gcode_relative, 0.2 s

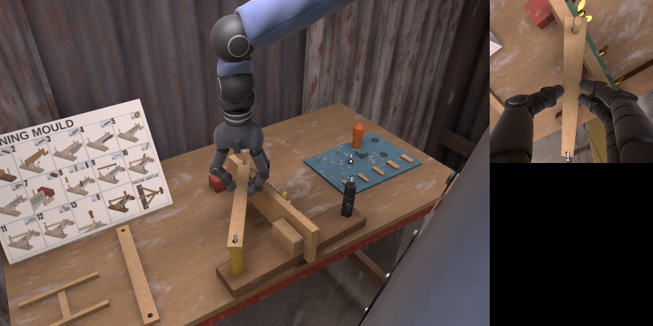R 713 -183 958, -2 0 -100, -64 -77 1, 26, tips 0 -24 176, 15 24 177, -15 24 178. Base. Camera 58 247 1593, 67 -45 -59, -58 -82 -3

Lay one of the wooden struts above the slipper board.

G91 G1 X0.0 Y0.0 Z0.0 A0.0 B0.0 C0.0 S10.6
M100 (thumb) 0.0 -6.0 2.8
M100 (index) 0.0 4.1 1.6
M100 (middle) 0.0 4.8 2.0
